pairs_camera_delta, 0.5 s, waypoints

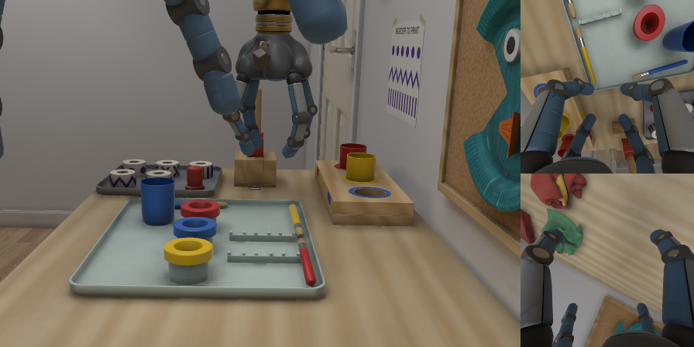R -71 -47 294, 26 97 -2, 41 -9 91, 195, tips 0 -110 179, 109 0 179, 0 109 179, -109 0 179. L 20 -53 962, -1 97 24, -83 12 -54, 74, tips 0 47 179, 47 0 179, 0 -46 179, -46 0 179. Base. Camera 296, 2 -97 -24

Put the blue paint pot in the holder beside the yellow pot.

R: position x=+0 y=+0 z=+0 rotation rx=+0.0 ry=+0.0 rz=-0.1 thumb thumb_x=+0 thumb_y=+0 thumb_z=+0 index index_x=+0 index_y=+0 index_z=+0 middle middle_x=+0 middle_y=+0 middle_z=+0 ring ring_x=+0 ring_y=+0 ring_z=+0 | L: position x=-180 y=+24 z=-83 rotation rx=-0.2 ry=+9.5 rz=+3.3 grip=+1 thumb thumb_x=+0 thumb_y=+0 thumb_z=+0 index index_x=+0 index_y=+0 index_z=+0 middle middle_x=+0 middle_y=+0 middle_z=+0 ring ring_x=+0 ring_y=+0 ring_z=+1 | base forward=+0 left=+0 turn_left=+0.0
